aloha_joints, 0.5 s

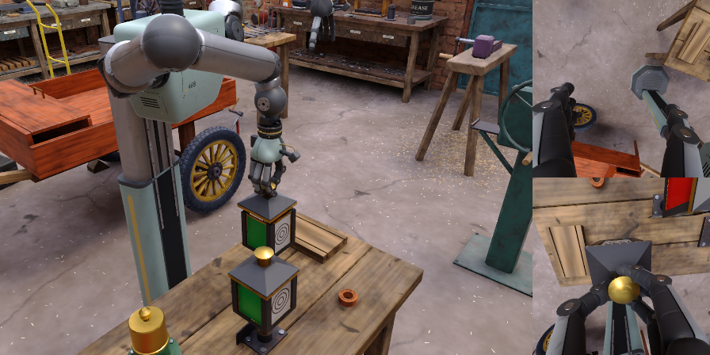R joints 118 34 -118 126 -71 12 -77, 424 -166 278, 0 -6 -100, -26 -96 6, 23, tips 0 -18 144, 23 3 145, 0 22 147, -23 2 145. L joints 16 142 -5 120 -73 50 -152, 330 452 516, 0 0 -100, 0 -100 0, 126, tips 0 76 145, 23 -74 147, 0 -74 147, -23 -74 147. Torso joints 843. Base. Camera 848 -1053 870, -38 78 -50, 90 43 -1
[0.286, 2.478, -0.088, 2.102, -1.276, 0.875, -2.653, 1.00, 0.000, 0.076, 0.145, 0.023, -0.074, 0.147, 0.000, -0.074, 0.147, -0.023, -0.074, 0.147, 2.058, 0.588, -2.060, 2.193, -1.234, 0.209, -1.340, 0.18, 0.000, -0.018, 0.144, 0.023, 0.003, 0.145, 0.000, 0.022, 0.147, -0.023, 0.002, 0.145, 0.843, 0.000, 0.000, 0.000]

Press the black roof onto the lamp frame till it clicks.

[0.286, 2.478, -0.088, 2.102, -1.276, 0.876, -2.653, 1.00, 0.000, 0.076, 0.145, 0.023, -0.074, 0.147, 0.000, -0.074, 0.147, -0.023, -0.074, 0.147, 2.047, 0.575, -2.063, 2.197, -1.233, 0.179, -1.314, 0.06, 0.000, 0.013, 0.126, 0.023, -0.007, 0.140, 0.000, -0.005, 0.135, -0.023, -0.009, 0.139, 0.843, 0.000, 0.000, 0.000]
